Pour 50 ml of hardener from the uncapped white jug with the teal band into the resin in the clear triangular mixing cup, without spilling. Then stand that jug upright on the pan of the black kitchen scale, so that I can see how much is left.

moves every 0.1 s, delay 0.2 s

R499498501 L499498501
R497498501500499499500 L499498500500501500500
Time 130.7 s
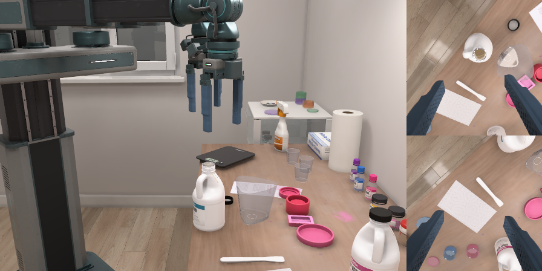C516 R507554449500600500572500569080e484491461 L497554495500600501573499569080e480491514

R495498503501497498500 L498498500499504500500
R491498504502494497500 L498498499499507500500
R487497506503491496500 L498498499499509501500
R484497508504488495500 L497498498499512501500
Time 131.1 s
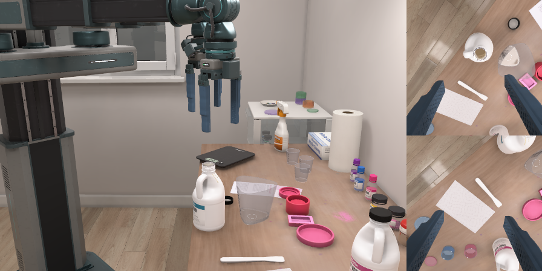C516 R505554450503600502568496574080e481491461 L496554495500600500578500563080e479491514

R482497509504486493500 L497498498498515501500
R481496511503485492500 L496498498498516500500
R480495512503485491500 L497498498498517500500
R480495511503485491500 L496498497498517501500
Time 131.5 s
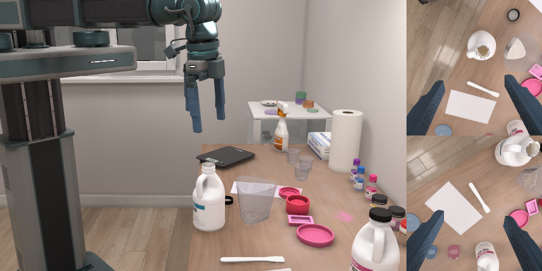C516 R498553454512599509550486585080e470491461 L495554494498600498589503545080e480491514

R480494511502485491500 L497498497498517501500
R481494512502485490500 L497498498497517500500
R481493512501485489500 L497498498497517500500
R482492512500486489500 L496498498498517500500
